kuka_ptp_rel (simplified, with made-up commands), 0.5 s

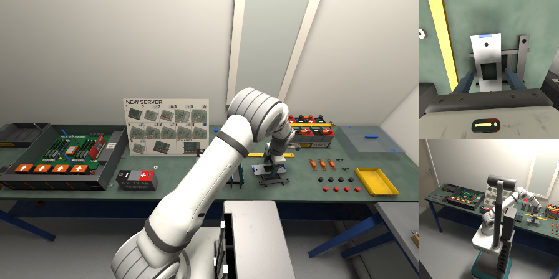R joints 135 50 87 0 43 38, -369 -430 30, 0 0 -100, -12 99 0, 74. Torso joints 555. Base. Head -90 46. Camera -76 69 737, 0 -70 -72, -100 0 0

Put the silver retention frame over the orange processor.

PTP_REL {A1 0.01, A2 0.83, A3 -0.16, A4 -0.01, A5 -0.68, A6 -0.01}
